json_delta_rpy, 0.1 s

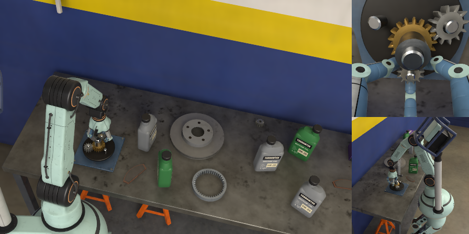R 340 -105 928, 1 -1 -100, 64 77 0, 34, tips 0 -25 146, 21 13 146, -22 13 147. Base. Camera -780 -328 2534, 61 -6 -79, 0 -100 7

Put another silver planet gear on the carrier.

{"arm": {"position": {"x": 0.0, "y": 0.1, "z": 11.3}, "grip": 0.34, "thumb": {"thumb_x": 0.0, "thumb_y": -7.1, "thumb_z": 0.2}, "index": {"index_x": 6.7, "index_y": 3.3, "index_z": 0.2}, "middle": {"middle_x": -6.9, "middle_y": 4.3, "middle_z": 0.2}}}
